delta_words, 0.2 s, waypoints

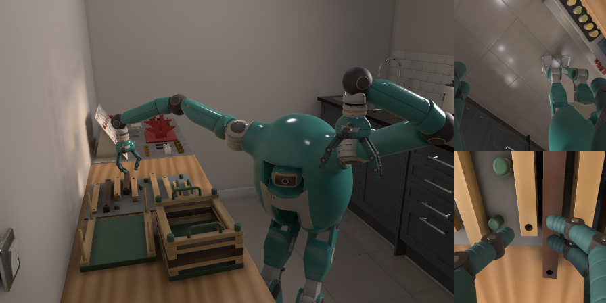R -477 660 1797, 13 99 3, -97 13 -23, 34, tips 0 -26 146, 12 25 147, -12 25 147. L 323 383 1013, 0 100 0, -84 0 54, 126, tips 0 75 145, 12 -74 147, -12 -74 147. Base. Camera 1552, -1 31 95, 100 2 0

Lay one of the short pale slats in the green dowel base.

R up 1 near 1 tipaway 0 close 1t500499500i500500500m500500500 L right 0 B500500500
